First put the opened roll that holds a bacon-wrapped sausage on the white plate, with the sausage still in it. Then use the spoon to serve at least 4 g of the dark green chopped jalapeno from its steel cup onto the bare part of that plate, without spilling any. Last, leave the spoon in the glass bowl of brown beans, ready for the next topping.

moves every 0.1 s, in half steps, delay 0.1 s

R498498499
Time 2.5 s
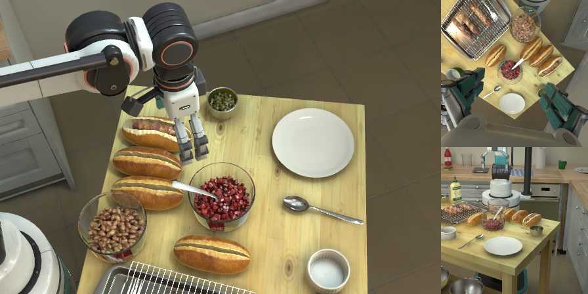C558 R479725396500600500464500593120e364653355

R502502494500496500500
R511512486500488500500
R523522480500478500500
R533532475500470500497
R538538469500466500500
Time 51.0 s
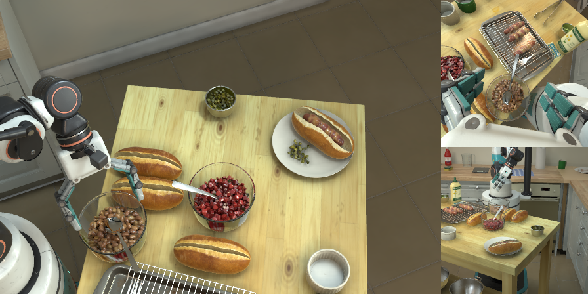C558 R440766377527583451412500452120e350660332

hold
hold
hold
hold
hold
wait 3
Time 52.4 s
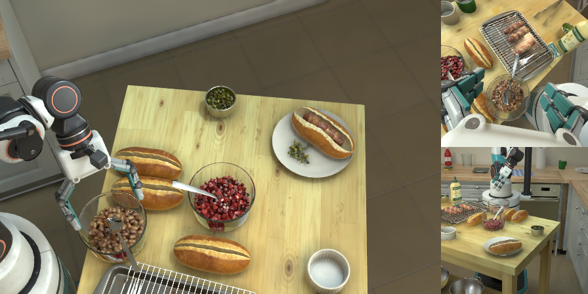C558 R440766377527583451412500452120e350660332

done
